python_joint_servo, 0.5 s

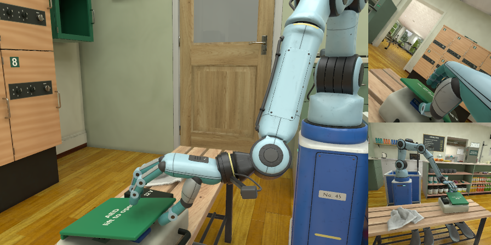R joints -72 7 82 60 67 -60 -29, 642 590 141, 60 18 -78, 75 22 62, 53, tips 18 19 148, 25 90 149, 5 90 149, -15 90 145, -33 93 130. Camera 379 1090 435, 34 -92 -21, -94 -35 0
arm.servo_j([-1.250, 0.123, 1.432, 1.048, 1.161, -1.051, -0.504])
arm.gripper.move(0.053)
arm.move_thumb(0.018, 0.019, 0.148)
arm.move_index(0.025, 0.090, 0.149)
arm.move_middle(0.005, 0.090, 0.149)
arm.move_ring(-0.015, 0.090, 0.145)
arm.move_little(-0.033, 0.093, 0.130)

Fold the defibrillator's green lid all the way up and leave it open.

arm.servo_j([-1.102, -0.015, 1.254, 1.148, 1.286, -0.777, -0.790])
arm.gripper.move(0.047)
arm.move_thumb(0.017, 0.025, 0.148)
